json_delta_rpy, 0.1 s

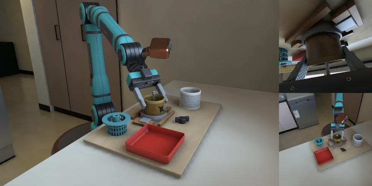R 537 -358 66, 62 -46 -64, 59 80 0, 76. Camera 775 -963 321, -41 85 -32, 90 43 -2

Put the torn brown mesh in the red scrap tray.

{"arm": {"position": {"x": 0.0, "y": -0.7, "z": 11.2}, "grip": 0.68}}
